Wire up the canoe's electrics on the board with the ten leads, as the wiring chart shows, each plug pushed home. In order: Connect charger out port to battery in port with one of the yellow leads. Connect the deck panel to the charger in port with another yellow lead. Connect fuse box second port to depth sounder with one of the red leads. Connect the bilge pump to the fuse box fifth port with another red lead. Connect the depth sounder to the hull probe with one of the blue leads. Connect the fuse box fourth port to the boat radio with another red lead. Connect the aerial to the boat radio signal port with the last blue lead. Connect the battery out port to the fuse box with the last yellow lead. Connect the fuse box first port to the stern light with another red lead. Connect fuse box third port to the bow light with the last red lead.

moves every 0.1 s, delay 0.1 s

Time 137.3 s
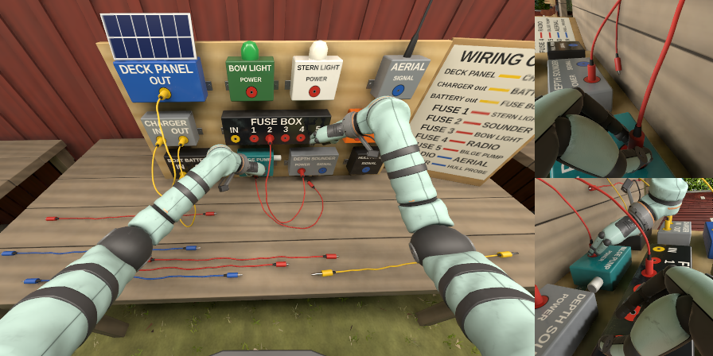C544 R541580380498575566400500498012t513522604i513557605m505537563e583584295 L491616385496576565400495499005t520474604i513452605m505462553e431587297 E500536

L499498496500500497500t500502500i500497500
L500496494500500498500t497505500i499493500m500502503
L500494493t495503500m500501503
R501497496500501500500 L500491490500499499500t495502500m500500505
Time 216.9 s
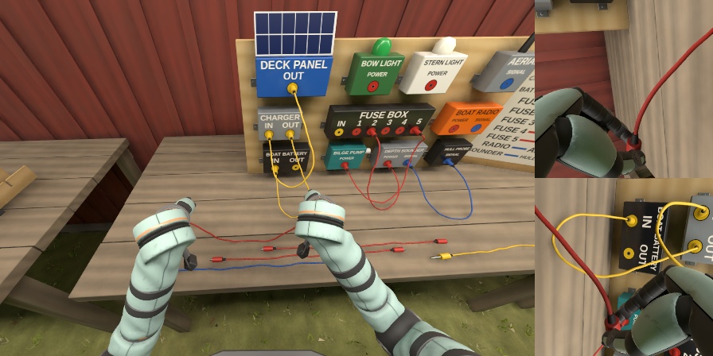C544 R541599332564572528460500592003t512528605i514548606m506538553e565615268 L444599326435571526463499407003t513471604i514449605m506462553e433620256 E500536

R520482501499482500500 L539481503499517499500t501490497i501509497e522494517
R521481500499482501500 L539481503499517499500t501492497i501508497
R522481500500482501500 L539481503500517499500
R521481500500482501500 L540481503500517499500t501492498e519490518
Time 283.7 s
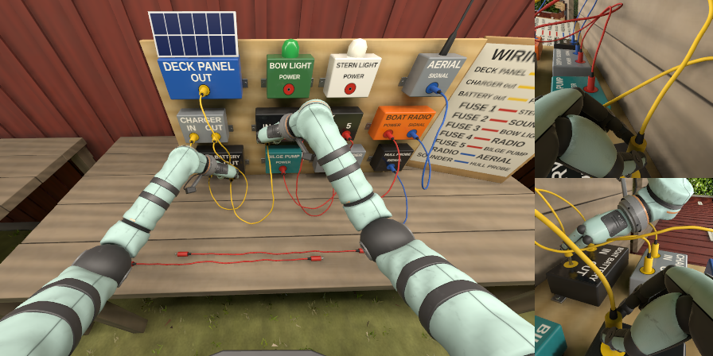C544 R502579382497569573400500497003t515529604i515551605m506538553e559584299 L469617380500582557400500500004t514472604i514450605m506462553e421592291 E500536

R501500511500500493500i505469483e503481509 L500499511500500506500t503468483
R502501513501501490500e499480509 L500500511500500510500i506531482
R502501512501501492500 L500500509500499509500
R503501510500500496500 L499501508
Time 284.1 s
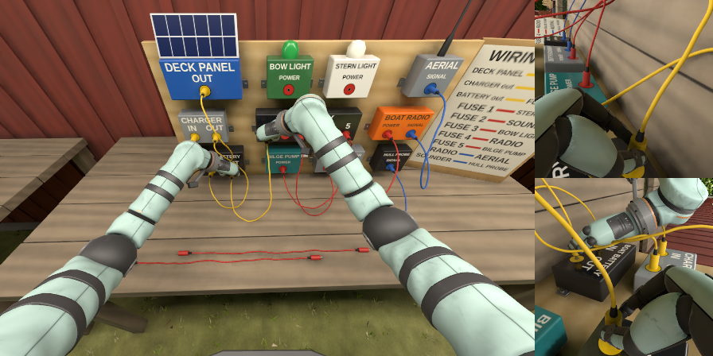C544 R502579386504568573400509497002t517530604i513551605m506538553e559578304 L469616385493582557400492500002t515471604i514451605m506462553e424589296 E500536

R503501510500500504500 L498501509500500496500
R504502509500501512500 L497502508500500488500
R505502509499501517500 L496502507500499484500
R505502509499501517500 L495506505500499483500t502476488i505525486
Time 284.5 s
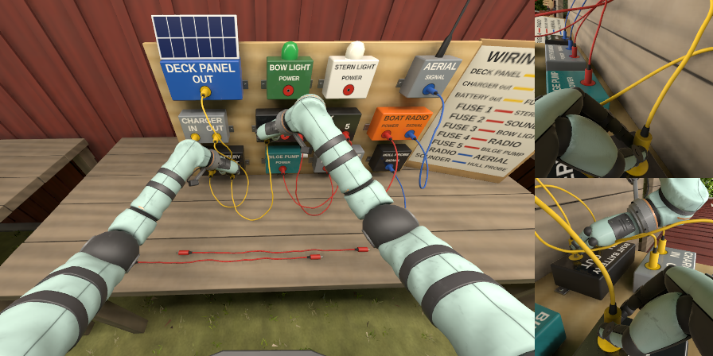C543 R502579387499568573400504496002t519530604i513551605m506538553e560578304 L469615387498582557400497500000t515466602i514454604m506462553e424588297 E500536

R504503509500501514500 L497506506500500486500t502476487i506526484
R504503509500501510500 L498506506500500490500t503475486i506528483
R503502509500501506500 L499507505500499495500
Lt502479490i505524487
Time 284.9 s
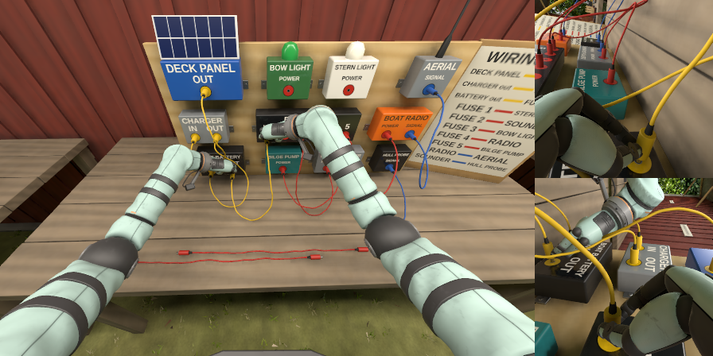C543 R502579388485567572402483496002t520530604i513551605m506538553e562583302 L468615387515581557402518500000t515465602i514454604m506462553e424591296 E500536

Lt501484493i504519491m500500501
L500507505499500500500t500489496i503515494m500501502
Lt500493498i502511496m500501503
Lt499499500i501505498m500501503
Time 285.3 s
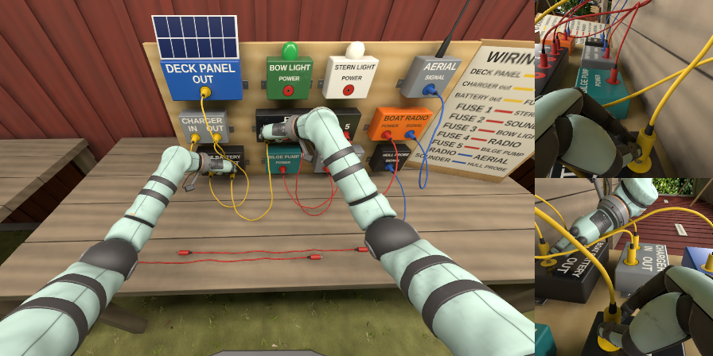C543 R502579388484567573402481496002t520530604i513551605m506538553e562584302 L468615387515580558402519500000t514464602i514454605m506462554e424591295 E500536

Lm500500503
R502502508500501497500 Lm500500503
R502502508500501492500
R501502508500501488500
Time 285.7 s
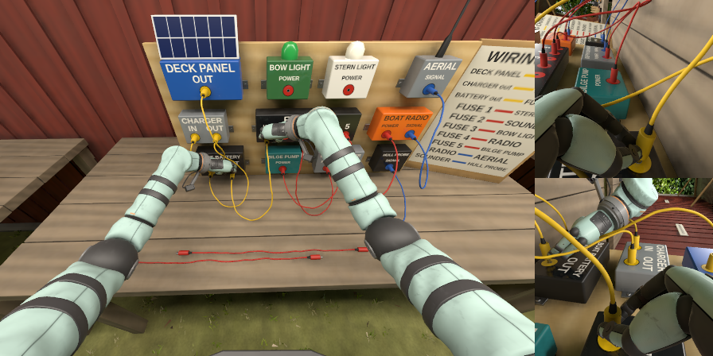C543 R502579388485567573402483496001t520530604i513551605m506538553e562583302 L468615387516580558402519500000t513465603i514454604m506463557e424591295 E500536

R501502508500501485500
R501502508500501483500 Lt500496499i501507498m500500501
R502502508500501484500
R503502508500501490500 Lt501494498i502509497
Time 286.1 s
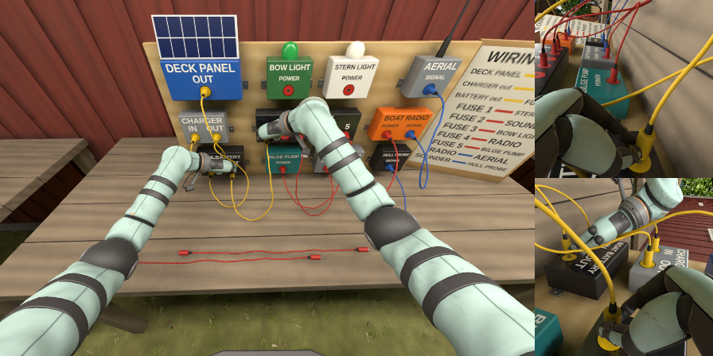C543 R502579388499568573400504496001t521531603i513551605m506538553e560578305 L468615387516580558402519500000t513465603i514454604m506463559e424591295 E500536

R503502508500501497500
R504503508500501506500 Lt501492497i502511496m500500499
R505503508500501513500 L501507504
R506503509499501516500 Lt501490497i502513495m500500498
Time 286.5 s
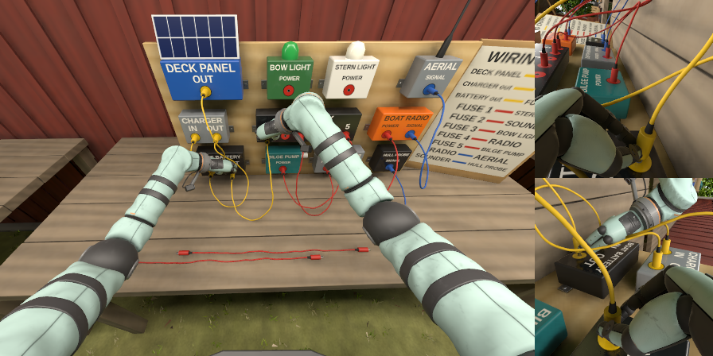C543 R502579388502568573400508496001t521531604i513551605m506538553e560576305 L468615387516580558402519500000t513465603i514454605m506463559e424591295 E500536

R505503509499501516500 Lt500495498i501508497
R504503508500502513500 Lt500498499i500505498m499500500
R504503507500502510500
hold
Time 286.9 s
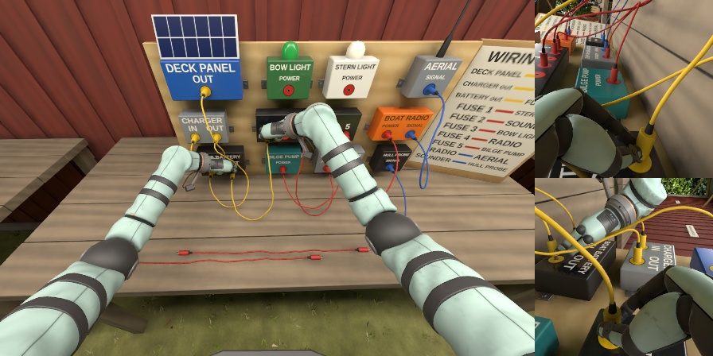C544 R502579388487568573401486496001t520530604i513551605m506538553e562582302 L468615387516580557402519500000t513465603i514454605m505463557e424591295 E500536

Lt501496499i501507498m500500501
Lt501495499
Lt501494498i502509497
Li502508497
R503502506499500497500 Lt501497499i501505498
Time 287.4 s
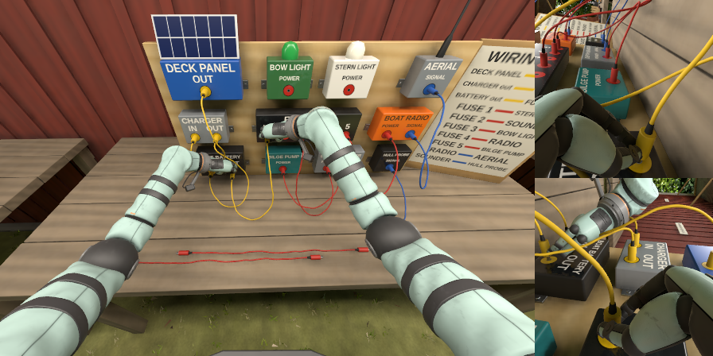C544 R502579388485567573402481496001t520530604i513551605m506538553e562583302 L468615387516580558402519500000t513466603i514455605m505463559e424591295 E500536

R502502507500500493500 Lt500496499i500506498
R501502508500501488500 Lt501495498i501508497
R501502509500501484500 Lt501497499i501505498
R501502509500501483500
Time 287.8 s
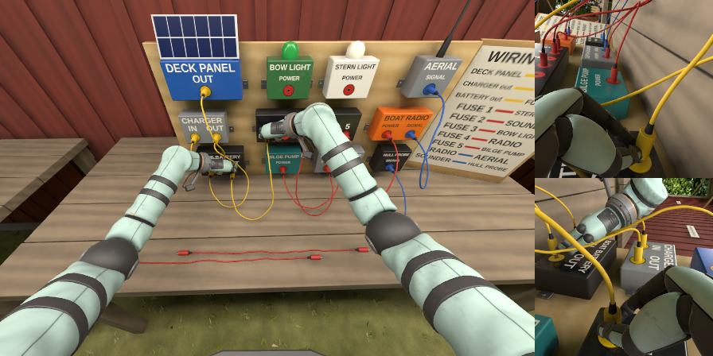C544 R502579389491568573400491496001t520530604i513551605m506538553e561580303 L468615387516580558402519500000t513466603i514455605m505463559e424591295 E500536

R501502508500501484500 Lt501496499i501506498
R501502508500501486500 Lt501495499i501508498
R502501508500502490500 Lt501494498
R503501507500501494500 Lt501493498i502510497
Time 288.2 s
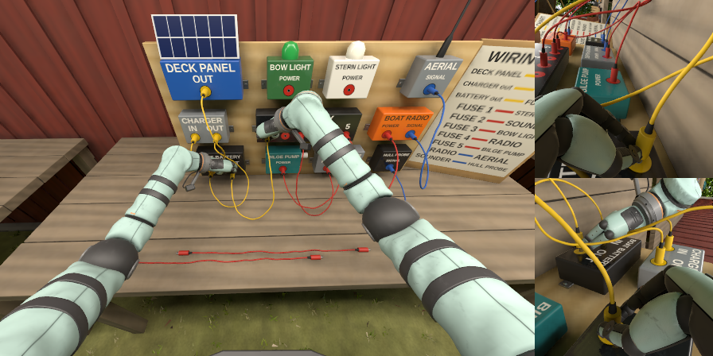C544 R502579390507568573401514496001t520530604i513551605m506538553e558573306 L468615387516580558402519500000t513466603i514454605m505463559e424591295 E500536

R503502507500501498500
Lt501496499i501505498m500500499
hold
Rt498523489i505475488 Lm501500500
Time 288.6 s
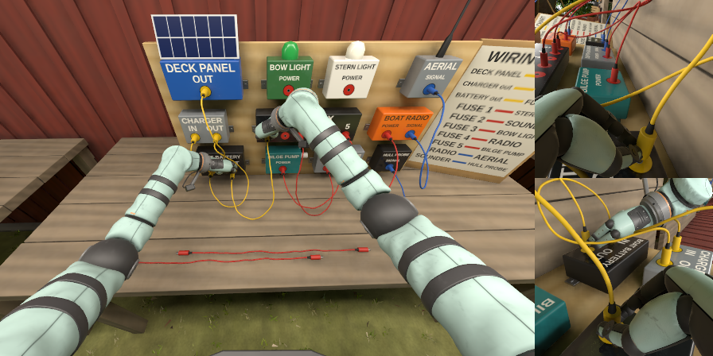C544 R502579390510567573402518496001t521530604i513551605m506538553e557572307 L468615387516580558402519500000t513466603i514455605m505463558e424591295 E500536

R504502506500501501500t499508497i502491497 L500506503t501500500i500502499m500500501
R504502504500501504500t500499500i500501500 L500505502t500508501i499494500m500500502
R503502502500501507500i500501500 L500503501t500513501i499489500
R502501500499501509500t499498500i499501500 L501501500t500514501i499488500m500500502
R502499496500500509500t500497500i500501500 L501498497501500500500t500510500i499490500m500500502
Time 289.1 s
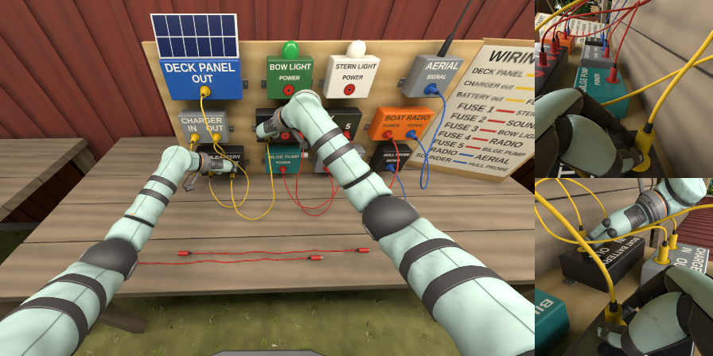C544 R502580389506568573401513497004t521529604i513554605m506538553e559573305 L468616386515581557402519500003t512471604i513450605m505463560e424591294 E500536

R502498494500500508500t498493500i499504500m500500501 L501495495503500501500t500504500i500496500
R501496493500501506500t496494501i500505500m500499504e500509496 L501496493507499502500t500501500
R501495493t494495501m500500505 L501499492512498503500t500499500i500501500
R500495493500500501500t494498500i500501500m500500505 L502501492515498504500
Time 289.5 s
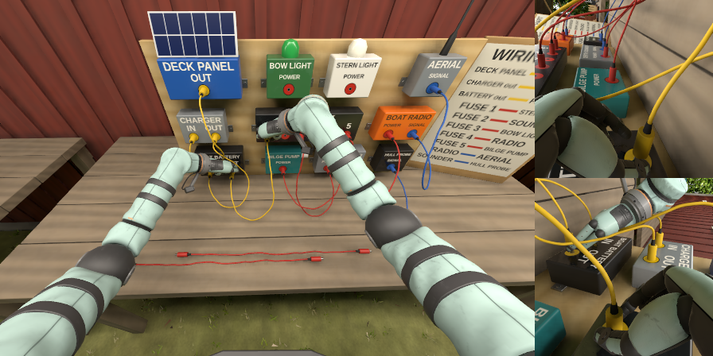C544 R502579387499569573400501497011t519524604i513557605m506538554e560578302 L468615384514578561402517500016t513480604i513441605m505463562e422594290 E500536

R500495494t496499500i500499500m500500505 L502502492516498504500e503520482
R501496495 L502503492516498505500e504520481
R501496496t499499500 L501503492516498505500e504518481
R501495495m500500501 L502503492516499505500
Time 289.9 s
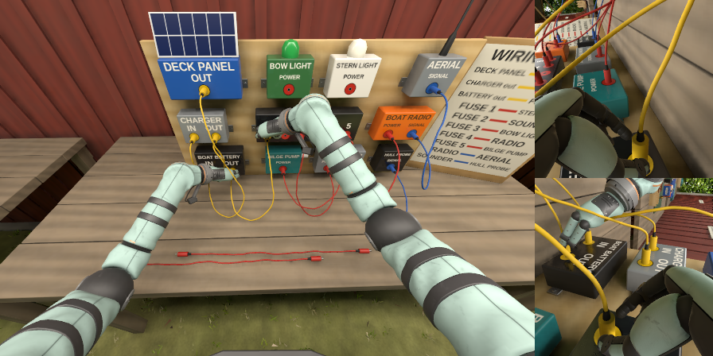C544 R502578385498569573400500497014t514521604i513558605m506537560e561579301 L469616382507562578401511500014t513479604i513442605m505463562e421603281 E500536

R500494494m500500501 L502503492516498505500
R500495495 L502503492516498505500
R501495495 L501502493516498504500
R501496496m500499501 L501502494513498503500
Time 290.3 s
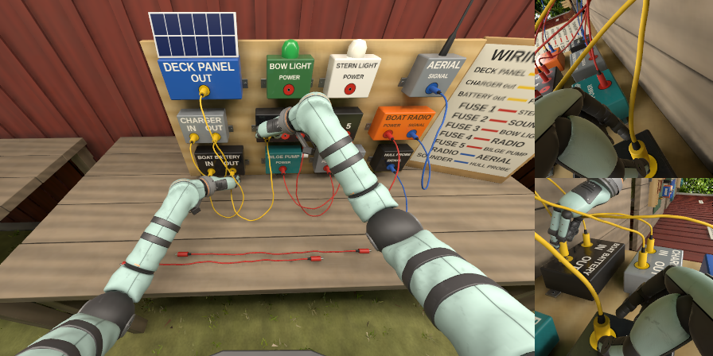C544 R502576383498569573400500497014t513521604i513558605m506537561e562579301 L469617379501542591400504499014t513479604i513442605m505463562e423610273 E500536

R501497497 L501501496509499503500
L501500498505499502500
hold
L500499498
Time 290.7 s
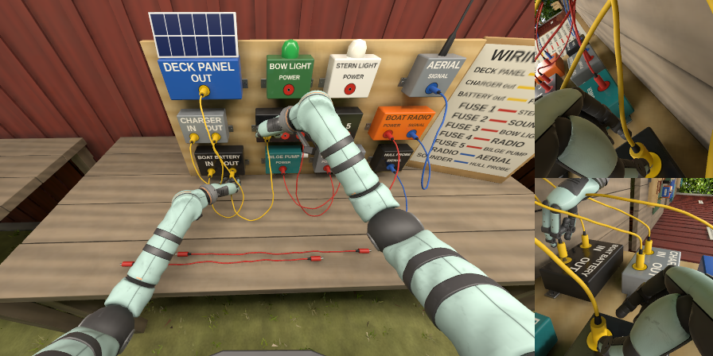C544 R502575382498569573400500497014t513521604i513558605m506536562e562579301 L469618378497528596400500497014t513479604i513442605m505463562e424613268 E500536

hold
Lt500499500i500501500
Lt500496500i500503500
L501499498500501500500
L502499498t500496500i500503500
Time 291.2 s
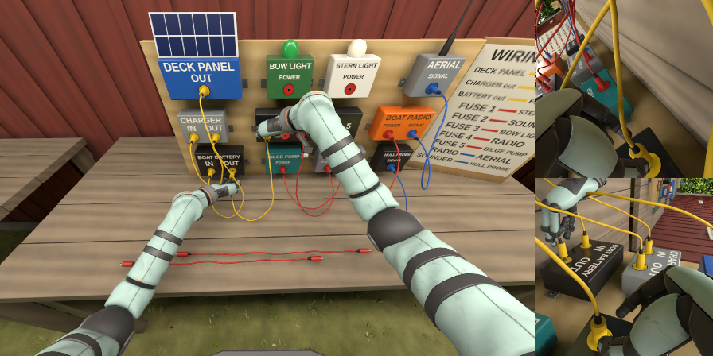C544 R502575382498569573400500497014t513521604i513558605m506536562e562579301 L469618378497528596400500497013t513478604i513443605m505463562e424613268 E500536

L502499498t500497500i500503500
Lt500497500i500503500
Lt500497500i500503500
L500498498t500497500i500504500
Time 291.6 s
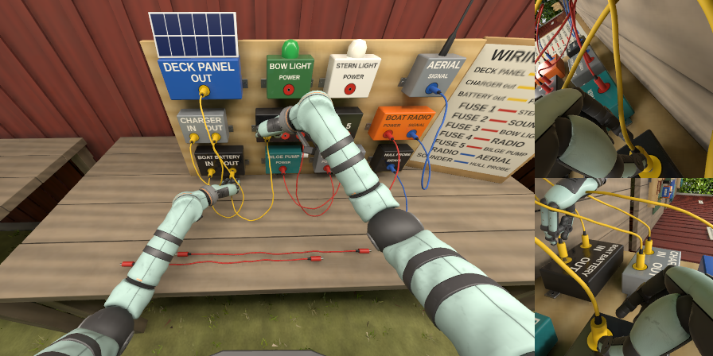C544 R502575382498569573400500497014t513521604i513558605m506536562e562579301 L469618378498528596400500498007t513474604i513446605m505463562e423613268 E500536

Lt500497500
Lt500497500i500504500
Lt500501500i500501500
L501498500t501488496i502512496m500500499
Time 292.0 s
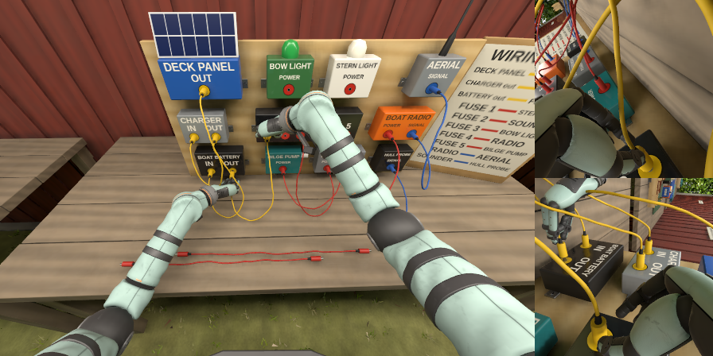C544 R502575382498569573400500497014t513521604i513558605m506536562e562579301 L469618377498528596400500498001t513470604i513450605m505463562e423613268 E500536

Lt500499500i500501500m500500501
L500498501500500502500t501491497i502508497m500501500
L500498503500500504500t503476489i505523488m500500498
L500498505500500507500t505464477i508534476m500500497
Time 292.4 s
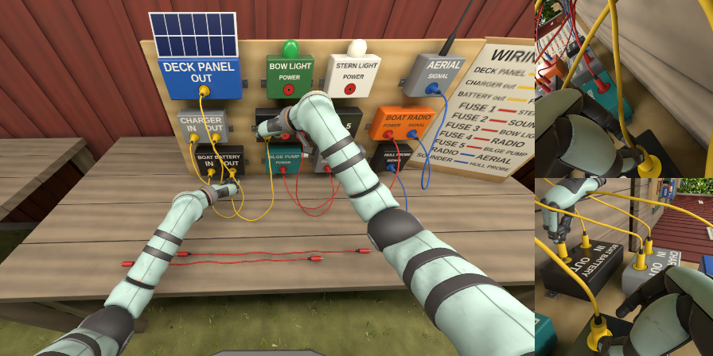C544 R502575382498569573400500497014t513521604i513558605m506536562e562579301 L469618378498528596400499498000t513468604i514453605m505463562e423613268 E500536

L499498508500500508500t505466479i507532478
L499499510t504468480i507531479m500500497
L498500510500499499500t504469482i507530481e504497508
R500500501 L498500507500499492500t504472484i506528483m500500497e502499503
